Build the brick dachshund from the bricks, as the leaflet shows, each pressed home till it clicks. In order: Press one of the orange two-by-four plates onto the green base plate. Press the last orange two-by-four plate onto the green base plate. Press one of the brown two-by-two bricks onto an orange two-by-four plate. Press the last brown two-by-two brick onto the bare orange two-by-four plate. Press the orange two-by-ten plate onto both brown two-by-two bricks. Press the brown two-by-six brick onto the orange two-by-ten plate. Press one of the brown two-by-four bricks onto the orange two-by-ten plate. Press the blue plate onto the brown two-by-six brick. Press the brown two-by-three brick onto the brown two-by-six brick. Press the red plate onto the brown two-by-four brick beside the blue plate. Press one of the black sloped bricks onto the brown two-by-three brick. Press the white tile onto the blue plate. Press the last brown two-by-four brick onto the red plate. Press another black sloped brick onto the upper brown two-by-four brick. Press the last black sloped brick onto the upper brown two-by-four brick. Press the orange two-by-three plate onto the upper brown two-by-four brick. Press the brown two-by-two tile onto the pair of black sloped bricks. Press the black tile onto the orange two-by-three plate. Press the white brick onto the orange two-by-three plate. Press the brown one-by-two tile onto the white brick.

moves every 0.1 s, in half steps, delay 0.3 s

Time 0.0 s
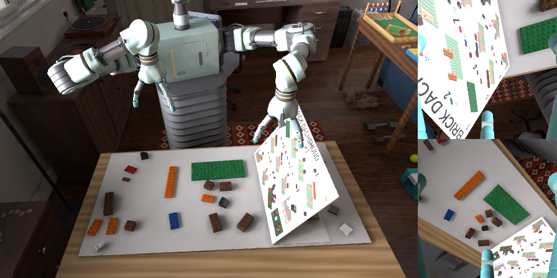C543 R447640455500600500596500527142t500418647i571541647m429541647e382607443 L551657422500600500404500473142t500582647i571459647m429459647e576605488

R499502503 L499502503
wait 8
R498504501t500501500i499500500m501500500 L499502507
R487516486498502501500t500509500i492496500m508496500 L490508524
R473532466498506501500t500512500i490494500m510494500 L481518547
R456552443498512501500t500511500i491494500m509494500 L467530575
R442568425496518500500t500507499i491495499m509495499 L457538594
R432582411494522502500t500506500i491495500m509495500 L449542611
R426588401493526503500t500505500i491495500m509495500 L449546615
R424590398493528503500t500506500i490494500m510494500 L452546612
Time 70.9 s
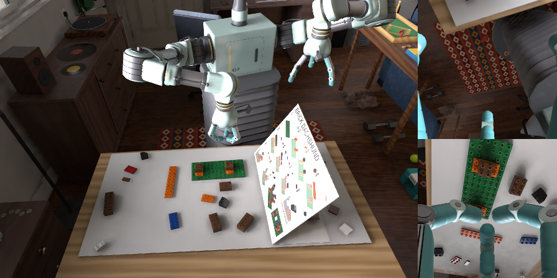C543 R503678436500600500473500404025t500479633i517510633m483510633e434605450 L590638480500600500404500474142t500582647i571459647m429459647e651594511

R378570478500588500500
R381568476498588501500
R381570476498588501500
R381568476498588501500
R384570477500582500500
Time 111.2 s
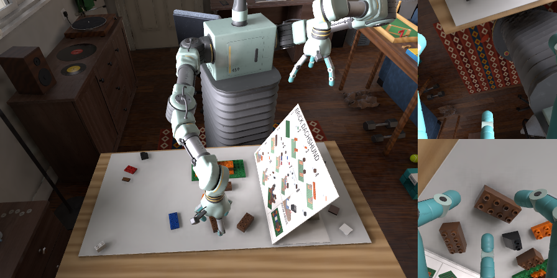C543 R496710372500600500473500596070t500457645i537522645m463522645e469638436 L590638480500600500404500474142t500582647i571459647m429459647e651594512

hold
hold
R498514505
R496528506499502498500
R496536506
R498534505
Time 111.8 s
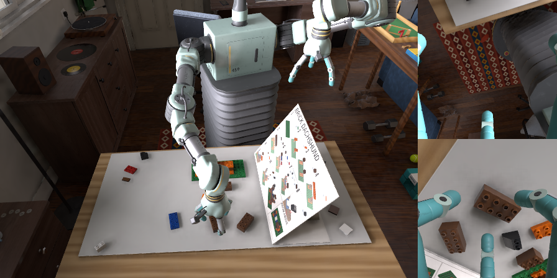C543 R495711372500600500473500596070t500457645i537522645m463522645e468638436 L590638480500600500404500474142t500582647i571459647m429459647e651594512

R499526503
R500520504
R500514504
hold
R500502504
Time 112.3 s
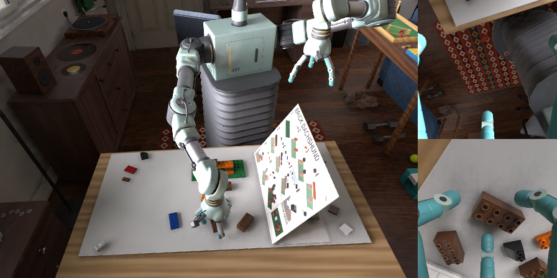C543 R495717372501600500474500597070t500457645i537522645m463522645e469642436 L590638480500600500404500474142t500582647i571459647m429459647e651594512

hold
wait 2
Ri494496503m506496503
hold
Ri494496502m506496502
Ri494496502m506496502
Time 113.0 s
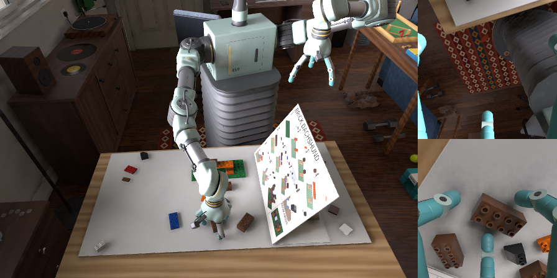C543 R495718372501600500474500597067t500457645i535520647m465520647e469643436 L590638480500600500404500474142t500582647i571459647m429459647e651594512

Ri493496502m507496502
Ri492496501m508496501
Ri490495499m510495499
Ri489494498m511494498
Ri490494498m511494498
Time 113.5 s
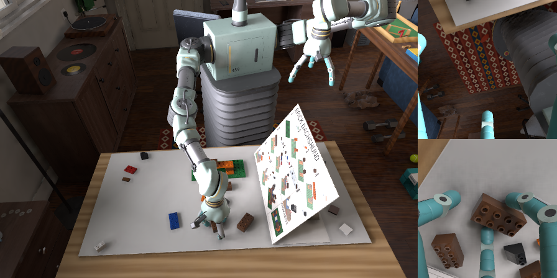C543 R495718372501600500474500597051t500457645i525515650m475514650e469643436 L590638480500600500404500474142t500582647i571459647m429459647e651594512

Ri489494498m511494497
Ri488496497m511496497
Rm511498497
Ri488499497
hold
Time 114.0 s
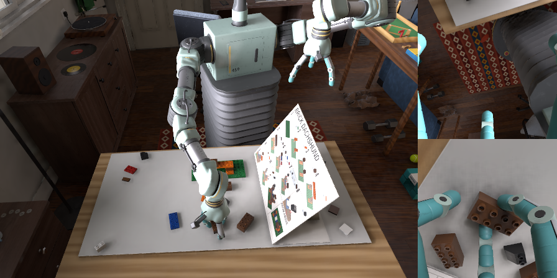C543 R495717372501600500474500597044t500457645i521509650m478509650e469643436 L590638480500600500404500474142t500582647i571459647m429459647e651594512

R499488509500496500500
R501466513500494500500
R504448529500484500500
R508444555500472500500
R513450581500458500500
R519458607500444500500
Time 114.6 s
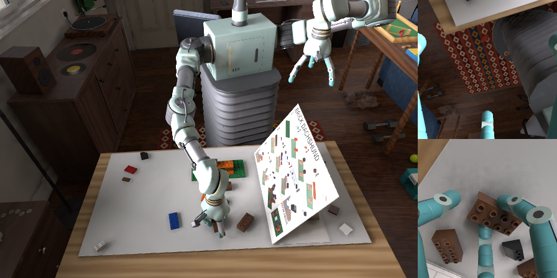C543 R496713373500600500471500596044t500457645i521509650m478509650e466639436 L590638480500600500404500474142t500582647i571459647m429459647e651594512

R523464625500432500500
R527468634502422499500
R525472637502416499500
R526472632502414499500
R526474632502414499500
